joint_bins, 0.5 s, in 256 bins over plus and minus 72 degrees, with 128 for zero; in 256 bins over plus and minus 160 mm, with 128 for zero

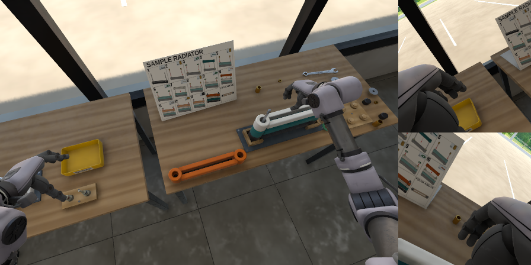R joints 13 41 94 40 -69 9, 539 -501 228, 1 6 -100, 100 -9 0, 38, tips 16 21 124, 23 74 125, 5 73 125, -11 40 66, -27 38 59. L joints 6 36 136 38 -93 33, 450 311 336, 0 -20 -98, -100 0 0, 96, tips 15 12 123, 26 -105 124, 5 -106 125, -16 -106 122, -40 -102 103. Torso joints 602. Base. Head -17 64. Camera 219 -18 874, 42 -13 -90, -30 -96 0

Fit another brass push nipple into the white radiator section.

128 128 128 128 128 128 105 127 126 128 128 129 128 128 129 128 128 128 129 128 128 128 128 128 128 128 128 128 255 128 128 128 128 128 128 128 128 128 128 128 128 128 128 128 128 144 74 133 128 128
